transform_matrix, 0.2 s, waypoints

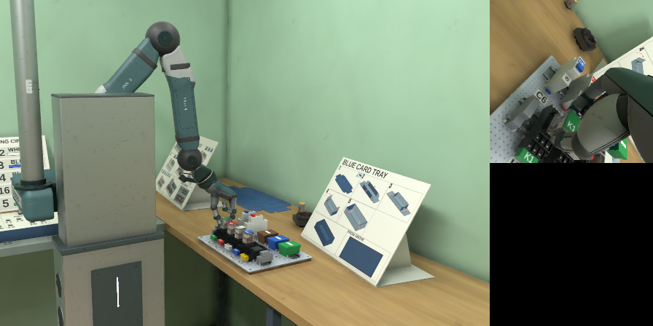R -38 -390 76, -18 0 -98, -3 -100 0, 12, tips 17 28 124, 17 65 125, 7 45 63. Base. Camera -1361 367 556, 83 -52 -19, -53 -85 2
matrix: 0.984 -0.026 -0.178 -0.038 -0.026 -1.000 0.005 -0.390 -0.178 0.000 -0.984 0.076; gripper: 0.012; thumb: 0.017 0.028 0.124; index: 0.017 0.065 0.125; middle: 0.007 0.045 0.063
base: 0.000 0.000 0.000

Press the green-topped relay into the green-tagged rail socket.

matrix: 0.984 -0.027 -0.177 -0.036 -0.026 -1.000 0.006 -0.391 -0.177 -0.001 -0.984 0.075; gripper: 0.000; thumb: 0.019 0.048 0.118; index: 0.018 0.045 0.118
